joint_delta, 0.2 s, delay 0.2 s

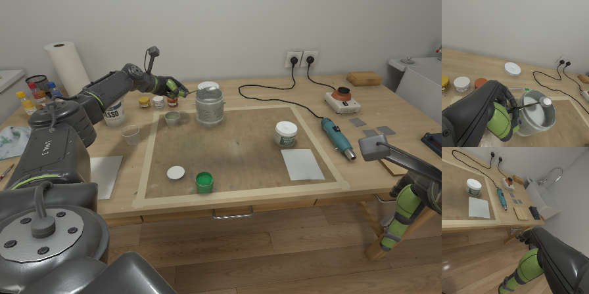R joints 101 30 -85 124 -113 95 -88, 422 -51 981, 0 0 -100, 100 0 0, 96, tips 15 -12 123, 21 106 124, 4 106 125, -13 107 122, -28 104 102. L joints 66 70 -66 43 126 -42 22, 590 617 908, 53 -63 -57, -67 -72 18, 0, tips 18 -36 107, 19 -55 108, 7 -43 68, -10 -41 61, -22 -40 55. Torso joints 341. Camera 87 55 1316, 58 46 -67, 63 -78 0

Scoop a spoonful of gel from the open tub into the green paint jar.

L471534523547539464457501t500498499i500502499m500500500r500500500l500500500
